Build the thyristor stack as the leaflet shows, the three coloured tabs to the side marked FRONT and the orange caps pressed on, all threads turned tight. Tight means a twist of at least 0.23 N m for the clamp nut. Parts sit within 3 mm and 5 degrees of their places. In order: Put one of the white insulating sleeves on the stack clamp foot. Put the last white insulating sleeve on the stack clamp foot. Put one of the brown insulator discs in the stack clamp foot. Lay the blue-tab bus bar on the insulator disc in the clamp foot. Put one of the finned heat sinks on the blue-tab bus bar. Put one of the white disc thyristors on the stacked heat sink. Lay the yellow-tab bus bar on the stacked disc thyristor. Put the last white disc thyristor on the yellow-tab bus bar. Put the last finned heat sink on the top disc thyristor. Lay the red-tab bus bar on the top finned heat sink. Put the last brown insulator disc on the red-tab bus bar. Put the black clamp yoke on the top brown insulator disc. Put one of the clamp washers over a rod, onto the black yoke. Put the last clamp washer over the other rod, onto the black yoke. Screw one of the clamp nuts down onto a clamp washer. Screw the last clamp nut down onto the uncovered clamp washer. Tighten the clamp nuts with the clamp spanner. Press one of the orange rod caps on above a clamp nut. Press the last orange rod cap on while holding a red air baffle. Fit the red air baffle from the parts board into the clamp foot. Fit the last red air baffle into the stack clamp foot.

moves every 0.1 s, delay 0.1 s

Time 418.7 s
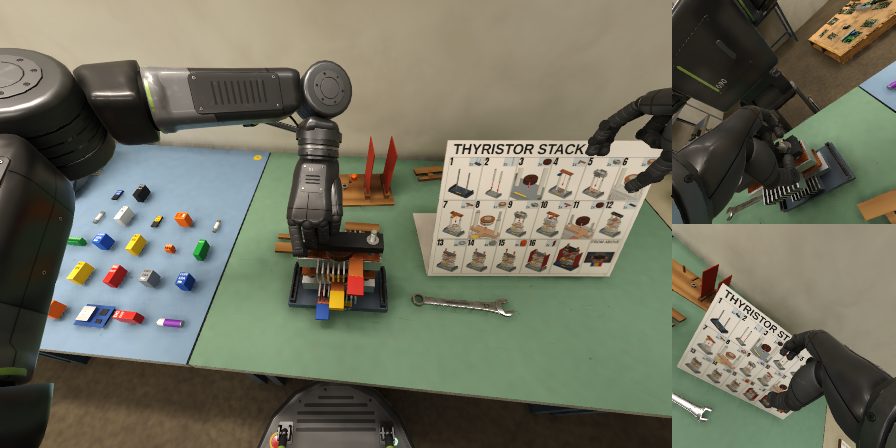C552 R604558322500600500500500600062t515508624i523585625m506585626r490541566l479539559e639544237 L491588310499600492509508599020t518479606i517431608m506457569r490459561l478459554e429532307 E500548

Lt500496500r500500502l500500502
Lt502495500m500500502
Lt502496500m500500501r500500502
Lr500500502l501500501
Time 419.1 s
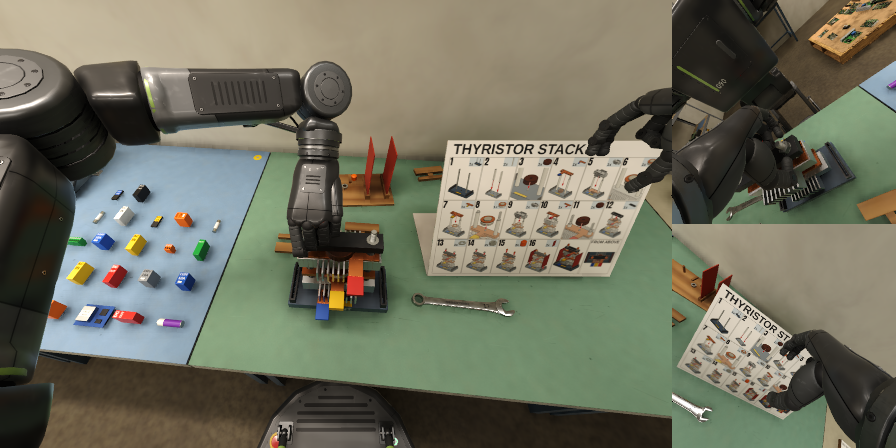C552 R604558322500600500500500600062t515508624i523585625m506585626r490541566l479539559e639544237 L491588310499600492509508599019t516478607i517431608m506457574r490459564l478460558e429532307 E500548

hold
Lt500498500
Lt500498499r500501501l500500501
hold
L499499499500499500500
L499498499500494500500
L499498499500488499500
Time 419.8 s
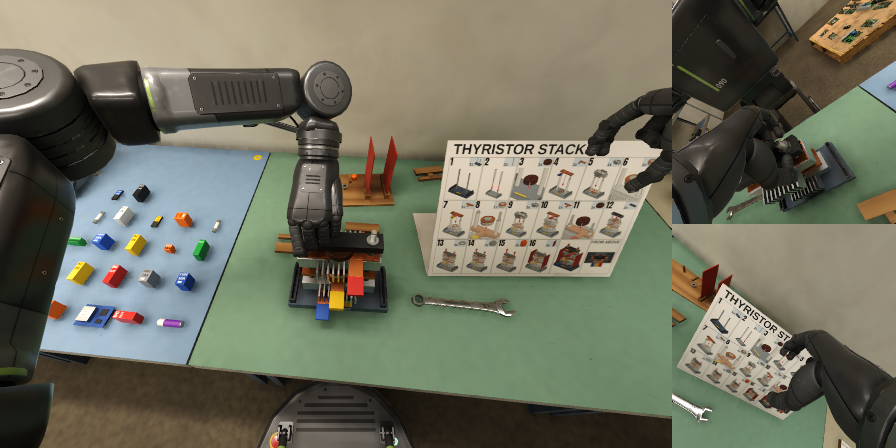C552 R604558322500600500500500600062t515508624i523585625m506585626r490541566l479539559e639544237 L491588310499600492508508599017t517476607i517431608m506457574r490460566l479461560e429532307 E500548

L498498499500484499500t500498499
L498498499500483500500e487497496
L499498499500483500500
L499499500500483500500t500500501
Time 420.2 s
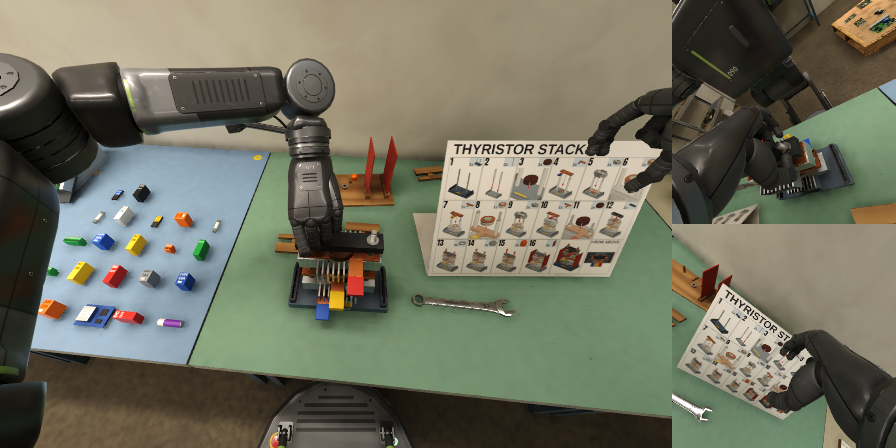C552 R604558322500600500500500600062t515508624i523585625m506585626r490541566l479539559e639544237 L491588310501600492488508599016t517474606i517431608m506457574r490460566l479461560e424532306 E500548

L499500499500483499500t500501501
L499500500500483499500
L499499500500484499500e486496494
L499499500500483500500
